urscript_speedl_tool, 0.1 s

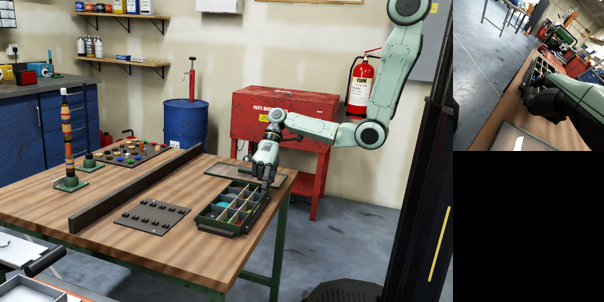R 174 539 1242, -2 100 -5, -44 -5 -90, 0, tips 42 93 113, 37 133 145, 7 48 77, -14 45 71. Base. Camera 562, 2 32 95, 100 -5 0

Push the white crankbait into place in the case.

speedl(in_tool([0.018, 0.009, 0.006, -0.03, -0.01, 0.32]), a=5)
rq_move(255)
set_thumb([0.000, 0.000, 0.000])
set_index([-0.008, 0.009, -0.004])
set_middle([0.000, 0.000, 0.000])
set_ring([0.000, 0.000, 0.000])
set_base([0.000, 0.000, 0.00])
